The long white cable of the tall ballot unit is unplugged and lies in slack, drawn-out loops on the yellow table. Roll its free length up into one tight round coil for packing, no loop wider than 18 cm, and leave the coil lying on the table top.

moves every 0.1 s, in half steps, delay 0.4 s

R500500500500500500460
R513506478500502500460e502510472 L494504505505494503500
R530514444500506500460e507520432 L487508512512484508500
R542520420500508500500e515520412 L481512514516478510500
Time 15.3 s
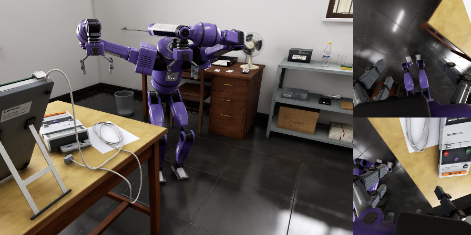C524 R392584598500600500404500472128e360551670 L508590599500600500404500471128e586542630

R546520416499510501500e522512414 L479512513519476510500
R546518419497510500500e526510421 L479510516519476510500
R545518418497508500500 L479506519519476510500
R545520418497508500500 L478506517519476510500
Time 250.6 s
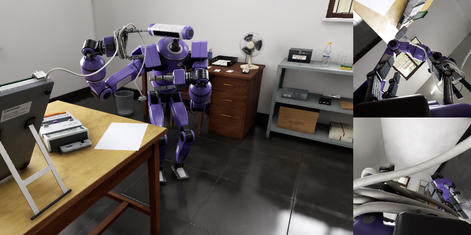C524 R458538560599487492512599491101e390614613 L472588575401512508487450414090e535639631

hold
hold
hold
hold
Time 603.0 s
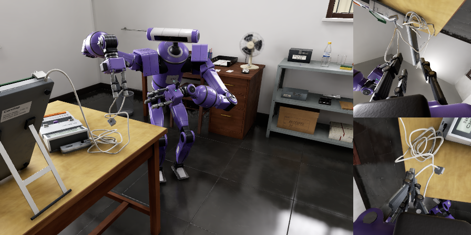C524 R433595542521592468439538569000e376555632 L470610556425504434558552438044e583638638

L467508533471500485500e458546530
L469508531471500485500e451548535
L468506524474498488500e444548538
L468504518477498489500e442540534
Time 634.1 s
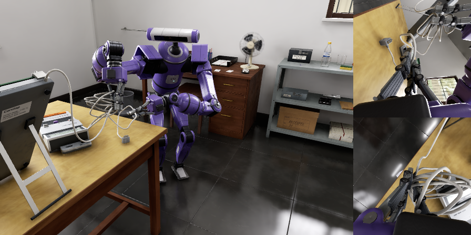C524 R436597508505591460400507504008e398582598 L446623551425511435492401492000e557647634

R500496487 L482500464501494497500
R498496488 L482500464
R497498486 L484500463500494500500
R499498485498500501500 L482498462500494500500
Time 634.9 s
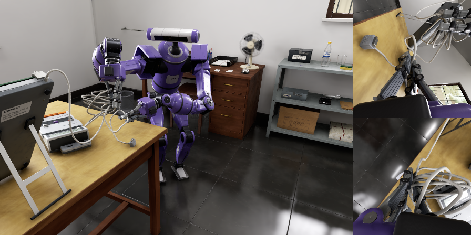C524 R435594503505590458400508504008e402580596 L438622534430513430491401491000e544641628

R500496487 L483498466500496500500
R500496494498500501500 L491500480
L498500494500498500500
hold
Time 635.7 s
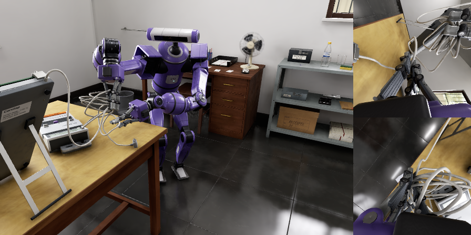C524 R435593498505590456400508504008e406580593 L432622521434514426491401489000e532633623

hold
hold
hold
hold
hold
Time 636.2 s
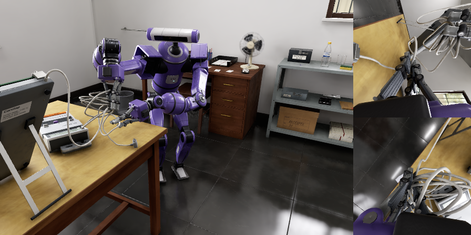C524 R435593498505590456400508504008e406580593 L432622521435514426491401489000e532633623

R498490501 L496490495500502500500
R494482500498500501500e494486507 L492480490
R494480500496500500500e491486505 L493476488498502501500
R494480500 L492478490498504501500
R494482500 L491480488
R492484501496500501500 L491480486498502501500
R491486503 L487486488
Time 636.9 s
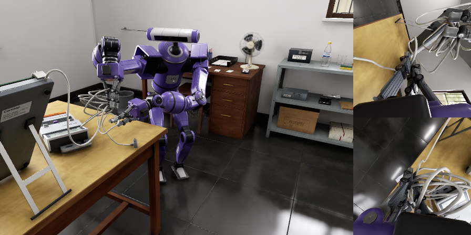C524 R434591498505589456400508504008e406578594 L431620519434514426491401489000e532631622

R491490503 L486490484
R492494503 L485496482
R492498503 L486496480
R491498503 L484496480501502502500
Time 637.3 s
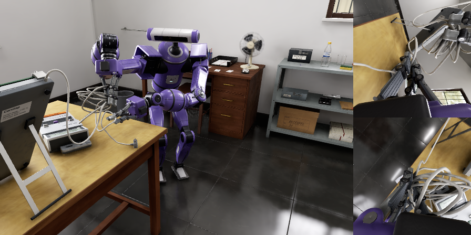C524 R432588498505588454400508504008e405577594 L429615516432513427491401490000e531625619

R491498503 L487496481
L494498489500500500500
hold
R501498502
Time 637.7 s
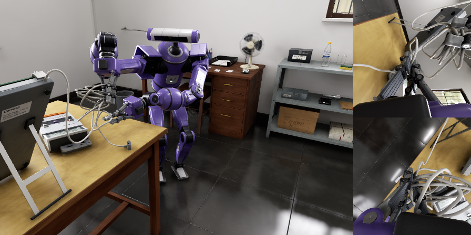C524 R431587499505588453400508504008e404576595 L426614512432513428491401490000e526620617

hold
hold
hold
L500500500
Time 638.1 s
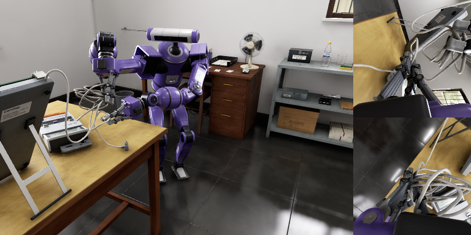C524 R430586499505588453400508504008e403576595 L425614510432513428492401490000e524615616

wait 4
R500496500 L500496500
R499484498497500499500 L500486500
R499472498493500498500 L499472498498500501500
R499464498491498499500 L499466498
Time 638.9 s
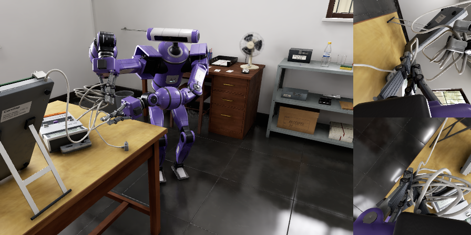C524 R430586499505588453400508504008e403576596 L425614510432513428492401490000e524615616

R499462498492498501500 L499466498499500503500
R501464497494500500500 L499466498497500503500
R501466497493500498500 L499468498
R499464498493500498500 L499468498
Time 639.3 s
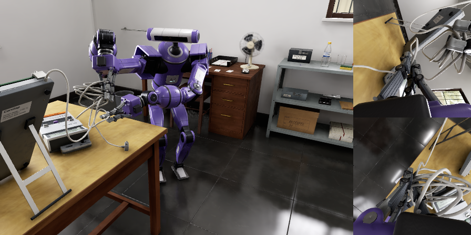C524 R430583499506587452400509504008e403575596 L424611510432512428492401491000e524614615

R499466498494500500500 L499468498499500503500
R501480497 L500480500
R500494500498500501500 L502494499
R500500500498500501500
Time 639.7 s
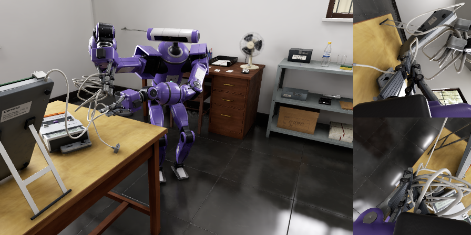C524 R430576498507585447400509503008e404573596 L424604509432510428493401492000e524611614

hold
hold
hold
hold
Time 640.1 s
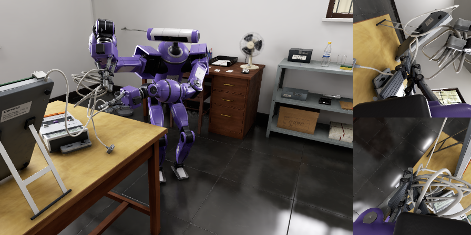C524 R430571498507583445401510503008e405571595 L424599509432509428494400493000e524609614

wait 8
R499512498503500501500 L501512497
R501524497504500500500 L502526495499498498500
R503528497506500500500 L502532495
R503526497504500500500 L502530495502498499500
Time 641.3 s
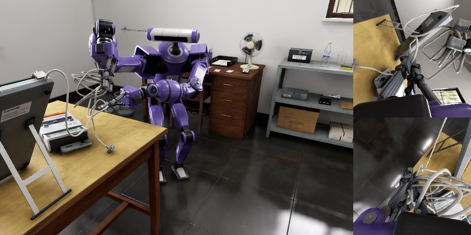C524 R430571498507583444400510503008e404571595 L424599509432509428494400493000e524609614

R503526497505500502500 L503530497
R503528497507500502500 L503530497502498499500
R503532497507500502500 L503532497501498497500
R502532499506500500500 L504534499501498497500
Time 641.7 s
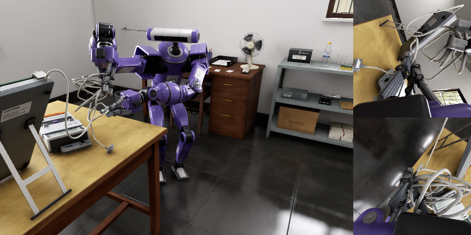C524 R430576497506585448401509503008e405573595 L425605508432510427493401492000e524611614

R502532499506500500500 L504536500503498497500
R502532499507500502500 L504534499
R502534499507500502500 L504534499502498499500
R501534497507500502500 L504536500503498497500
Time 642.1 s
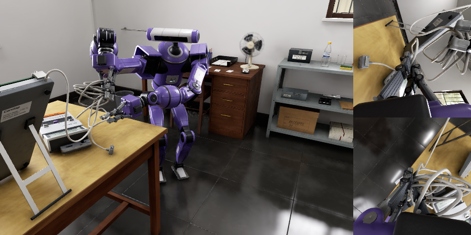C524 R431583497505587452400508504008e406574594 L425612508434512426492401491000e523613615

R503534497507500502500 L503536501503498497500
R504532499507500502500 L504534499503498497500
R502532499507500502500e504504499 L504536500
R502530499507500502500 L504534500502498499500
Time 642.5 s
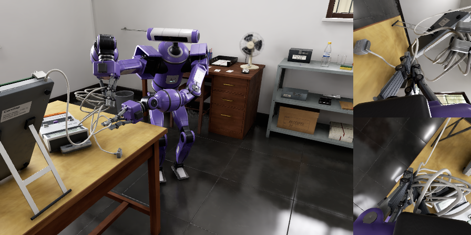C524 R431590496505590457400508504008e407577593 L426620507435514426491401489000e522616616

R502518499 L503522501502498499500
R501508502
hold
hold
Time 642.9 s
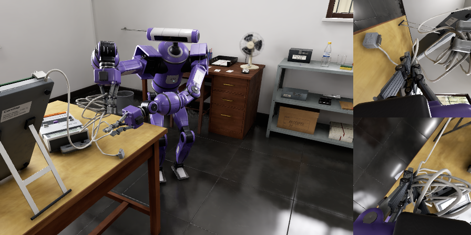C524 R431598496504592462400506505008e409579592 L427627507436517425489401487000e521619618

hold
hold
hold
R500498500
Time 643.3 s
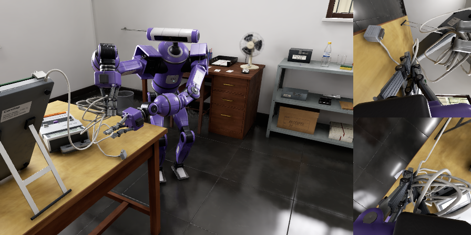C524 R432599496504593462400506505008e409579592 L427629508436518425489402486000e521620618

hold
Le493506505
Le486514509
Le485518512
L498500501500502500500e483514511
R498504505 L495502504500506500500
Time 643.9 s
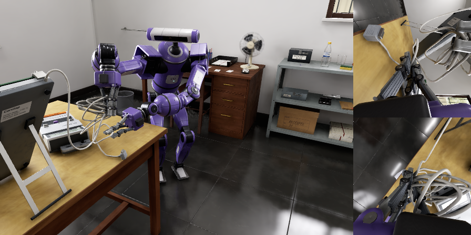C524 R432599496504593463400506505008e409579592 L427629507437518425489402486000e521620618

R495508510502500499500 L493504509500510500500
R493510511 L493504511499512498500
R493510509503498501500 L494506513501514497500
R493514509 L494508513502514499500
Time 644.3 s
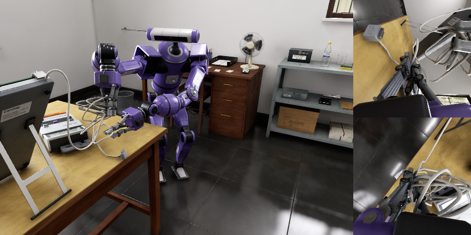C524 R432599496504593463400506505008e409579592 L427629507436518425489402486000e518623621

R496514508503500501500 L495508510502512499500
R498520507504502500500 L496512508501508497500
R500526504 L498516505501506497500
R499528503504502500500 L498520505503506497500
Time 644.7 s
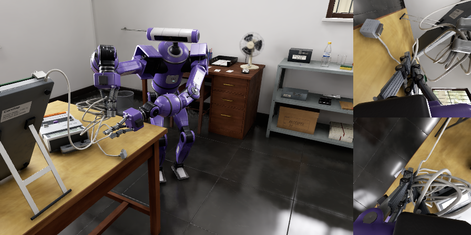C524 R430602498504593464400506505008e406581593 L426630510430519431487402487000e521620618

R499530503506502500500 L497520503
R501532502506500500500 L499522503501502497500
R501532502506502500500 L499524503503502497500
R501530502506502500500 L499522503503502497500
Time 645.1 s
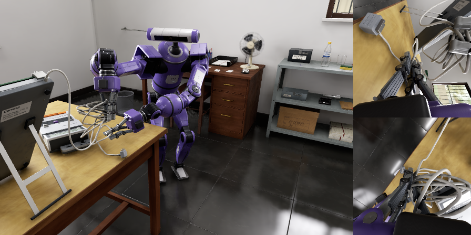C524 R430606499504594466400506505008e405583594 L425632511426520436485402487000e522618617

R501532502504502500500 L499518503
R500532500505502502500 L498512501502502499500
R500530500505502502500
R500516500
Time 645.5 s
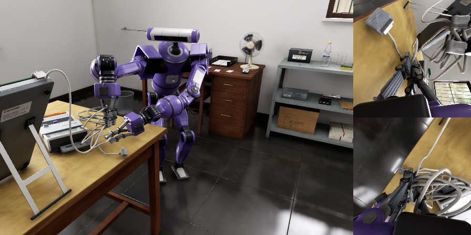C524 R430613500504595470400506507008e406585594 L424638512425523438482403485000e521619618

R501504502502500499500
hold
hold
hold
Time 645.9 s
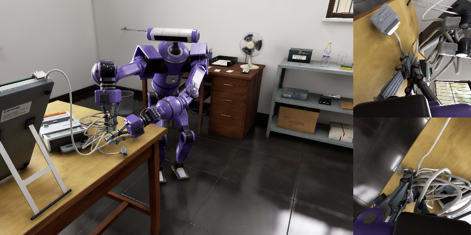C524 R430620500503597474401505509008e407588593 L424641512424525440481403484000e519619619

R499512498503496501500
R500524496505492502500
R502530493508490504500
R502530493508490504500
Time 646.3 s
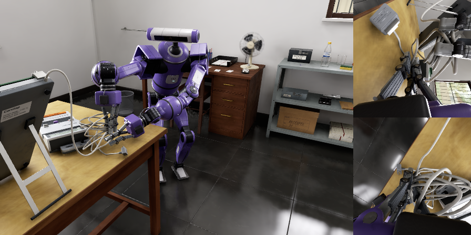C524 R430621500503597475401505509008e407588593 L424641512424525440481403484000e519619619

R500528496508492504500 L501500502
R501528497508492504500
R500528496508490504500
R502530495508490504500
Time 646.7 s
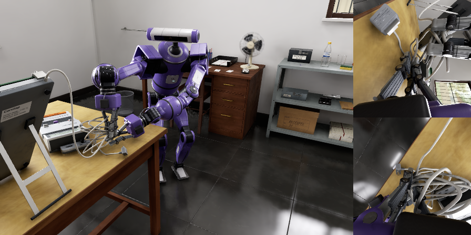C524 R430625499503598478400504504008e410589591 L424641512424525440481403484000e519619619

R500530494508492504500
R500528496508492504500
R499518498
R499508498
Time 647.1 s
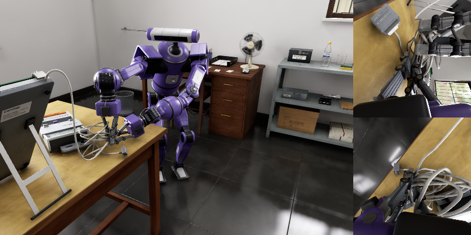C524 R430632498502599485400502497008e416590589 L424641512424525440481403484000e519619619

hold
hold
hold
L502498499497500499522
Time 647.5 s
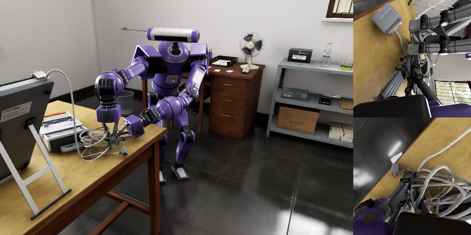C524 R430637497501599490400500492008e422589586 L424642512424525440481403483000e519619619

L504498500
L504500500
L504502500
L505504502
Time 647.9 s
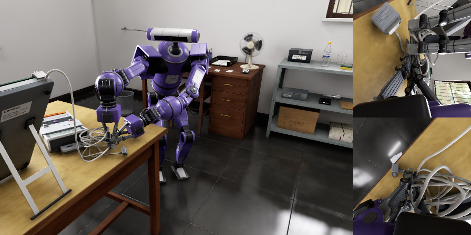C524 R430637497501599490400500492008e423589586 L424641512424525440481403483000e519619619

L508504504
L514502508
L519502512
L526500518
